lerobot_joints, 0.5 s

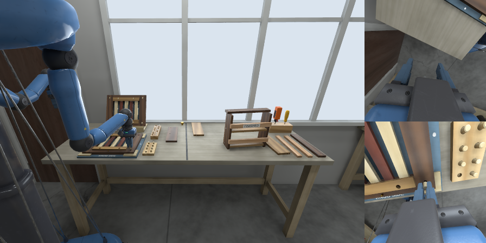R joints 34 -7 108 0 -101 -21, 339 -391 69, 0 0 -100, -23 -97 0, 10. L joints -10 46 71 0 -113 -80, 671 113 291, 6 -1 -100, -100 -1 -6, 63. Torso joints 806. Base. Camera -696 -516 648, 90 -21 -38, -23 -97 0
{"right_j1.pos": 34.3, "right_j2.pos": -6.8, "right_j3.pos": 108.3, "right_j4.pos": 0.2, "right_j5.pos": -101.4, "right_j6.pos": -20.9, "right_grip.pos": 11, "left_j1.pos": -9.8, "left_j2.pos": 46.0, "left_j3.pos": 70.7, "left_j4.pos": 0.1, "left_j5.pos": -113.4, "left_j6.pos": -79.9, "left_grip.pos": 67, "t1.pos": 805.9, "forward.pos": 0.0, "left.pos": 0.0, "turn_left.pos": 0.0}

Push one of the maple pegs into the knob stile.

{"right_j1.pos": 34.4, "right_j2.pos": -6.9, "right_j3.pos": 106.2, "right_j4.pos": 0.2, "right_j5.pos": -99.1, "right_j6.pos": -21.0, "right_grip.pos": 0, "left_j1.pos": -9.8, "left_j2.pos": 46.0, "left_j3.pos": 70.7, "left_j4.pos": 0.1, "left_j5.pos": -113.4, "left_j6.pos": -79.9, "left_grip.pos": 67, "t1.pos": 805.9, "forward.pos": 0.1, "left.pos": -0.1, "turn_left.pos": 0.0}
